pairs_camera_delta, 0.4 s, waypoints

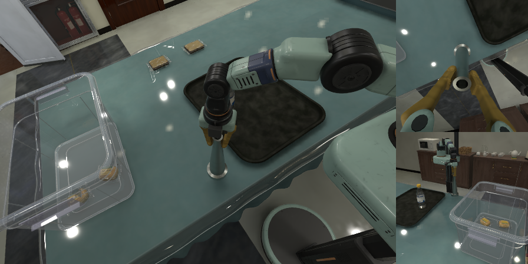R 56 25 568, 7 56 83, 97 14 -18, 25. Camera 756, -14 -57 -81

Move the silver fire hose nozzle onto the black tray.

position x=-21 y=-37 z=-69 rotation rx=+2.1 ry=-11.2 rz=+5.4 grip=-8
